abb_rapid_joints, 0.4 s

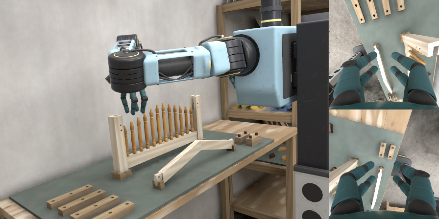R joints 87 87 -75 123 -84 101 23, 372 -356 300, 0 0 -100, -97 -24 0, 40, tips 19 -28 131, 19 28 131, -19 28 131, -19 -28 131. L joints 80 69 -67 116 -87 104 31, 420 287 300, 0 0 -100, 97 -26 0, 30, tips 19 23 131, 19 -23 131, -19 -23 132, -19 23 131. Torso joints 750. Base. Camera -409 972 485, 69 -70 -18, -72 -69 -8
T_ROB_R: MoveAbsJ [87.1,86.9,-74.7,122.7,-83.5,100.7,22.6], vmax, fine, tool0;
T_ROB_R: g_MoveTo 40.5;
T_ROB_R: Set_thumb [18.6,-28.3,131.0];
T_ROB_R: Set_index [18.6,28.3,131.0];
T_ROB_R: Set_middle [-18.6,28.3,131.0];
T_ROB_R: Set_ring [-18.6,-28.3,131.0];
T_ROB_L: MoveAbsJ [79.8,68.8,-66.8,115.8,-87.3,103.7,31.4], vmax, fine, tool0;
T_ROB_L: g_MoveTo 29.8;
T_ROB_L: Set_thumb [18.6,23.3,131.2];
T_ROB_L: Set_index [18.6,-22.7,131.4];
T_ROB_L: Set_middle [-18.6,-23.1,131.6];
T_ROB_L: Set_ring [-18.6,23.0,131.4];
Set_torso [749.6];
Set_base [0.0,0.0,0.0];

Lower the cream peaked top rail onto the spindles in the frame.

T_ROB_R: MoveAbsJ [80.1,77.7,-79.2,129.9,-91.2,92.2,43.9], vmax, fine, tool0;
T_ROB_R: g_MoveTo 40.0;
T_ROB_R: Set_thumb [18.6,-28.5,131.2];
T_ROB_R: Set_index [18.6,27.3,131.0];
T_ROB_R: Set_middle [-18.6,28.6,130.8];
T_ROB_R: Set_ring [-18.6,-28.6,130.8];
T_ROB_L: MoveAbsJ [71.8,69.2,-71.4,124.8,-94.5,95.0,46.5], vmax, fine, tool0;
T_ROB_L: g_MoveTo 40.0;
T_ROB_L: Set_thumb [18.6,28.2,131.1];
T_ROB_L: Set_index [18.6,-28.2,131.3];
T_ROB_L: Set_middle [-18.6,-28.6,131.5];
T_ROB_L: Set_ring [-18.6,28.4,131.3];
Set_base [0.1,-0.1,0.0];
